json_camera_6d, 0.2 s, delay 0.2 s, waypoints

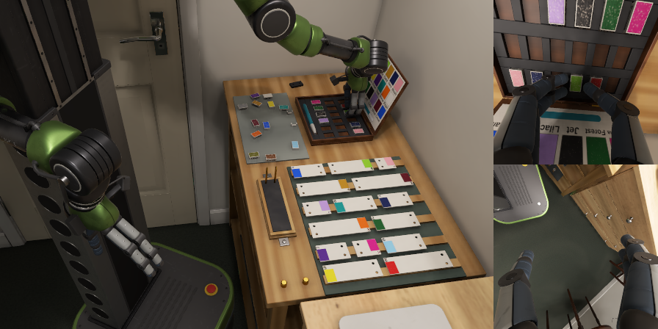R -223 165 789, 29 78 55, 83 8 -55, 126, tips 0 -75 146, 12 74 147, -12 74 147. L 325 -179 1381, -2 70 71, -16 -70 69, 23, tips 0 20 145, 12 -19 146, -12 -20 147. Base. Camera 1708, 2 -70 -71
{"right": {"position": [-0.223, 0.165, 0.789], "rotation": [0.469, -0.622, 0.627, 0.833, 0.076, -0.548], "gripper": 0.126, "thumb": [0.000, -0.075, 0.146], "index": [0.012, 0.074, 0.147], "middle": [-0.012, 0.074, 0.147]}, "left": {"position": [0.325, -0.179, 1.381], "rotation": [-0.987, 0.099, -0.126, -0.159, -0.704, 0.692], "gripper": 0.023, "thumb": [0.000, 0.020, 0.145], "index": [0.012, -0.019, 0.146], "middle": [-0.012, -0.020, 0.147]}, "base": [0.000, 0.000, 0.000]}

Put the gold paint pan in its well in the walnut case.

{"right": {"position": [-0.224, 0.165, 0.789], "rotation": [0.469, -0.622, 0.627, 0.833, 0.077, -0.548], "gripper": 0.126, "thumb": [0.000, -0.075, 0.146], "index": [0.012, 0.074, 0.147], "middle": [-0.012, 0.074, 0.147]}, "left": {"position": [0.256, -0.202, 1.373], "rotation": [-1.000, -0.008, -0.026, -0.013, -0.710, 0.704], "gripper": 0.023, "thumb": [0.000, 0.020, 0.145], "index": [0.012, -0.020, 0.146], "middle": [-0.012, -0.020, 0.147]}, "base": [0.000, 0.000, 0.000]}
